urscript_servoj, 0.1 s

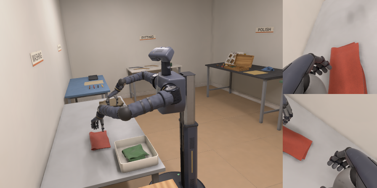R joints 80 81 -81 127 60 -65 52, 476 -327 224, 0 0 -100, 100 0 0, 52, tips 15 13 124, 21 80 125, 4 80 125, -13 80 121, -28 83 109. L joints 80 15 -95 78 75 -44 13, 593 -64 125, 0 0 -100, -58 81 0, 65, tips 15 -7 124, 21 -87 125, 4 -87 126, -13 -87 121, -27 -90 109. Torso joints 730. Base. Camera 421 1456 835, -11 -95 -29, -99 14 -8
servoj([1.3904, 1.4202, -1.4142, 2.2112, 1.0447, -1.1314, 0.9027]) # right
rq_move(118) # right
set_thumb([0.015, 0.013, 0.124]) # right
set_index([0.021, 0.080, 0.125]) # right
set_middle([0.004, 0.080, 0.125]) # right
set_ring([-0.013, 0.080, 0.121]) # right
set_little([-0.028, 0.083, 0.109]) # right
servoj([1.3994, 0.2689, -1.6559, 1.3531, 1.3040, -0.7715, 0.2206]) # left
rq_move(84) # left
set_thumb([0.015, -0.007, 0.124]) # left
set_index([0.021, -0.087, 0.125]) # left
set_middle([0.004, -0.087, 0.126]) # left
set_ring([-0.013, -0.087, 0.121]) # left
set_little([-0.027, -0.090, 0.109]) # left
set_torso([0.730])
set_base([0.000, 0.000, 0.0000])

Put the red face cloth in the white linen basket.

servoj([1.3901, 1.4181, -1.4149, 2.2100, 1.0440, -1.1317, 0.9035]) # right
rq_move(116) # right
set_thumb([0.015, 0.014, 0.124]) # right
servoj([1.3569, 0.2124, -1.6453, 1.2076, 1.4732, -0.7347, -0.1000]) # left
set_base([0.000, 0.000, 0.0001])
